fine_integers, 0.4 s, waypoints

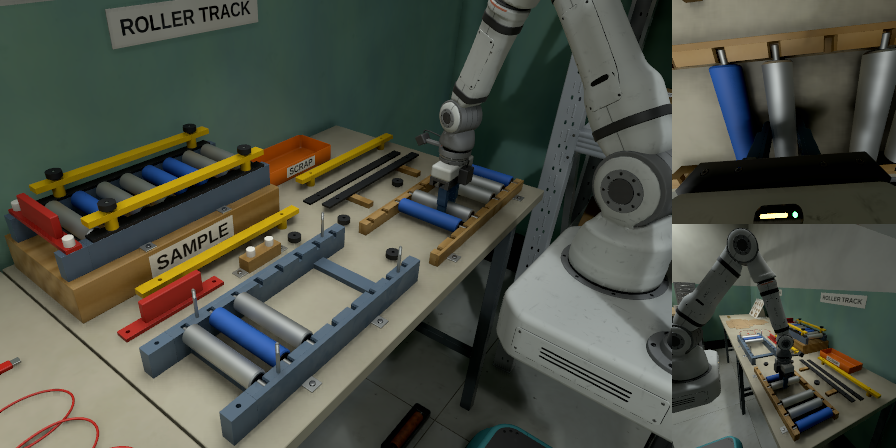R 446 -124 23, 0 0 -100, 4 -100 0, 33. Base. Camera -51 850 622, 55 -65 -52, -75 -66 2
44589,-12424,2266,31396,654,74,3293,0,0,0

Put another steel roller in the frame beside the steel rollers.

44560,-9357,10925,31391,648,91,2392,6,-6,5
